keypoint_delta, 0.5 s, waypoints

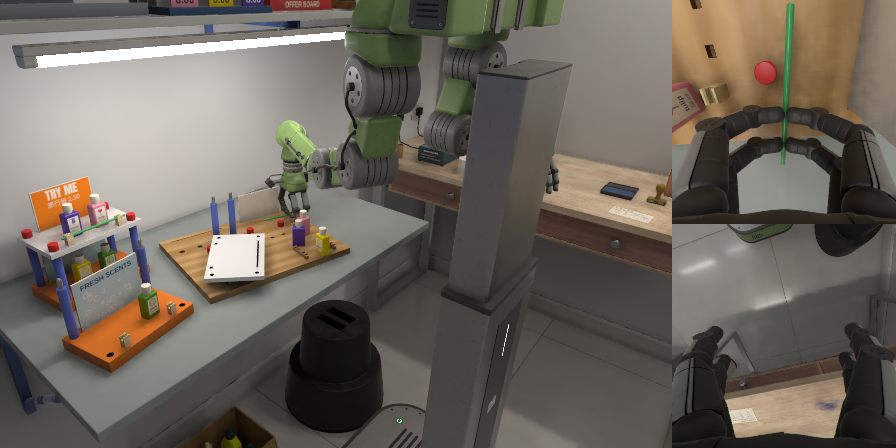R 643 551 1480, 0 100 0, -60 0 80, 126, tips 18 -74 147, 18 74 147, -18 74 147, -18 -74 147. L -118 643 1382, 0 100 -1, -52 1 85, 0, tips 18 9 129, 18 -7 130, -18 -8 130, -18 9 130. Base. Camera 677, 1 44 90, 100 -2 0

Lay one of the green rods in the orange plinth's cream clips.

R501500499499501502497499500m500500500r500500500 L447456404502501482510500505t500498498i500503498m500505497r500495497 B500500500
